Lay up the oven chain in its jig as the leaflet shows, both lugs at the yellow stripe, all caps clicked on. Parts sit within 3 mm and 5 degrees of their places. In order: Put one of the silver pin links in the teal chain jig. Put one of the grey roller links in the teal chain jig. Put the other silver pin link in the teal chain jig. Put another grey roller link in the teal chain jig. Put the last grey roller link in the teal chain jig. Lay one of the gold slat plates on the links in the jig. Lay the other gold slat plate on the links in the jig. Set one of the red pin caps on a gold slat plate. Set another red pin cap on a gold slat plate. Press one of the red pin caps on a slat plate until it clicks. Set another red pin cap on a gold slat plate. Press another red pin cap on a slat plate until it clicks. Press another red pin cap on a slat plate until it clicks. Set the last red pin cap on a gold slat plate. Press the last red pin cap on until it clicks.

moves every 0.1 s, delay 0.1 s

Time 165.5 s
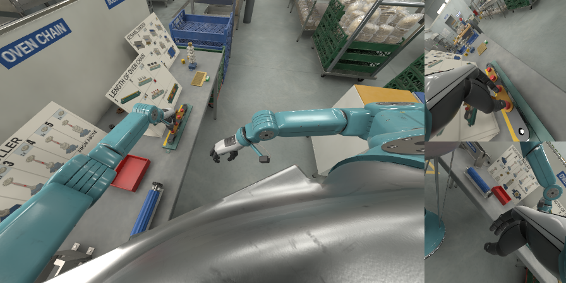C558 R512629310500600500400500501030t515524624i524569626m506569625e606567305 L450644364500600500479500402013t515473625i515435626m506457574e431576273

Lt500498499
Lt500499499i500498499
L499503499t500501499i500497499
L499497499
L498494496t501502500e484502495
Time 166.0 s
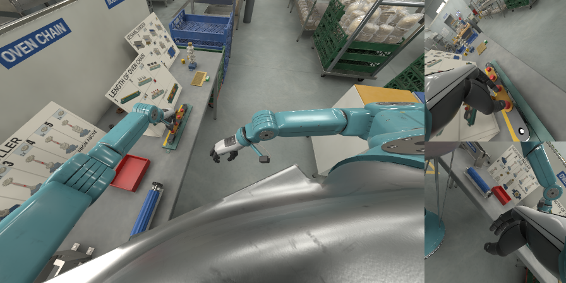C558 R512629310500600500400500501030t515524624i524569626m506569625e606566304 L450643363500600499479499402014t515474624i515433625m506457575e430576272

L498494491e479502492
L497499488t500501501
L498504489t500499501i500501501
L499508493t500496500i500503500
L500509497t500495500i500504500
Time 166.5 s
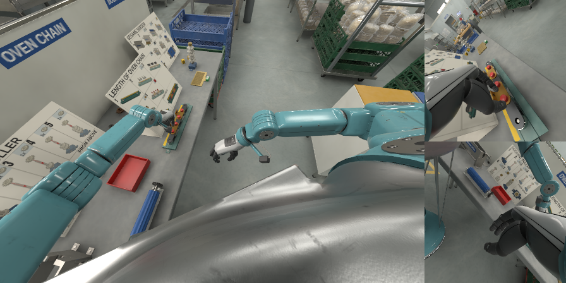C558 R512629310500600500400500501030t515524624i524569626m506569625e606566304 L449643359500600500479500402015t515475625i515432626m506457575e423578269

L500510499t500495500i500506500
L500508500t500496500
Lt500496500i500505500
Lt500496500i500502500
Lt500498500i500501500
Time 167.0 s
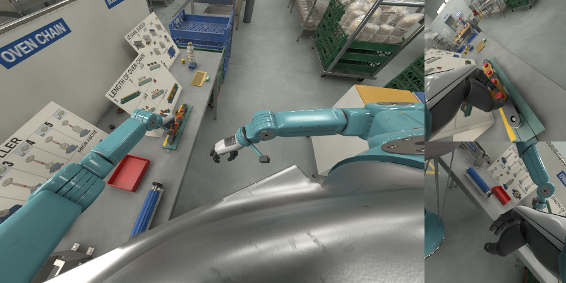C558 R512629310500600500400500501030t515524624i524569626m506569625e606566304 L449647359500600500479500402006t516468625i515438626m506457574e424580268

Lt500497499i501505499m500500499
Lt500493498i501510497m500500497
Lt501490497i502512496
L500499500m500500497
L500498500t501490497i502512497m500500497
L500497500m500500497
Lt500490497m500500497
Lm500500497
hold
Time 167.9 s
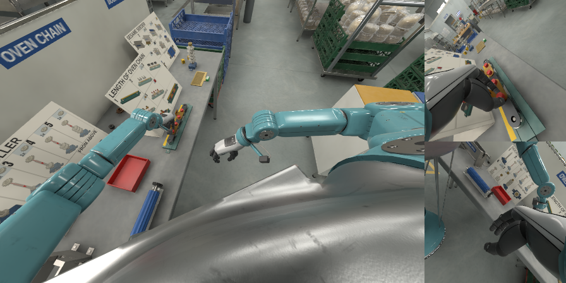C558 R512629310500600500400500501030t515524624i524569626m506569625e606566304 L449646358500600500479500402004t516467624i516439626m506456568e424579268

Li502512496m500500497
hold
Lm500500497
hold
Lt501492498i501509497
Lt500497499i500503499m500500501
Lt500501500i500499500
L500498500t500501500i500499500
